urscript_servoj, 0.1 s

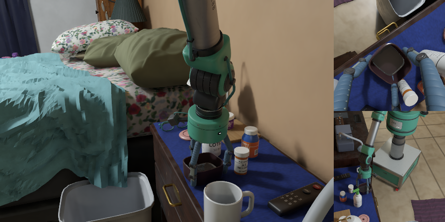R joints -7 55 16 72 15 25 29, 923 149 28, 20 14 -97, 55 81 23, 101. Torso joints 154. Camera 307 -104 454, 81 48 -35, 50 -87 -4
servoj([-0.1291, 0.9573, 0.2828, 1.2588, 0.2633, 0.4384, 0.5092])
rq_move(55)
set_torso([0.154])

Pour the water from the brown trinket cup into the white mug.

servoj([-0.1292, 0.9511, 0.2829, 1.2629, 0.2628, 0.4389, 0.5097])
rq_move(103)
